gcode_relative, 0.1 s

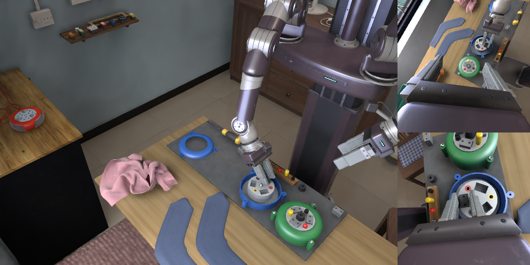R 429 75 73, -1 63 -78, 100 0 -1, 29. L 426 281 344, 43 -53 -73, -90 -31 -31, 94. Base. Camera 1125 474 976, -50 -55 -67, -74 67 0

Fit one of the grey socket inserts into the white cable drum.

T1 G91 G1 X0.0 Y0.0 Z0.0 A0.0 B0.0 C0.0 S29.8
